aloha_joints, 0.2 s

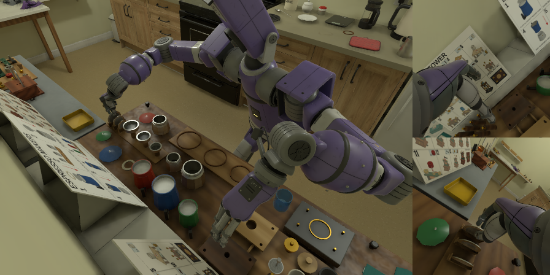R joints 83 73 -66 94 43 -88 101, 484 -513 79, 0 0 -100, 21 -98 0, 13, tips 15 33 124, 23 61 125, 6 61 125, -10 40 66. L joints 97 82 -43 120 79 -85 36, 459 341 304, 0 0 -100, -100 0 0, 96, tips 15 12 123, 21 -106 124, 4 -106 125, -13 -107 122. Torso joints 414. Base. Camera 677 525 832, -42 -58 -70, -81 59 0
[1.692, 1.426, -0.743, 2.096, 1.376, -1.487, 0.620, 1.00, 0.015, 0.012, 0.123, 0.021, -0.106, 0.124, 0.004, -0.106, 0.125, -0.013, -0.107, 0.122, 1.456, 1.281, -1.160, 1.649, 0.756, -1.532, 1.764, 0.14, 0.015, 0.033, 0.124, 0.023, 0.061, 0.125, 0.006, 0.061, 0.125, -0.010, 0.040, 0.066, 0.414, 0.000, 0.000, 0.000]

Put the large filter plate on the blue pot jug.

[1.692, 1.426, -0.743, 2.096, 1.376, -1.487, 0.620, 1.00, 0.015, 0.012, 0.123, 0.021, -0.106, 0.124, 0.004, -0.106, 0.125, -0.013, -0.107, 0.122, 1.456, 1.281, -1.159, 1.650, 0.756, -1.533, 1.764, 0.06, 0.015, 0.038, 0.124, 0.023, 0.056, 0.125, 0.006, 0.056, 0.125, -0.010, 0.040, 0.066, 0.414, 0.000, 0.000, 0.000]
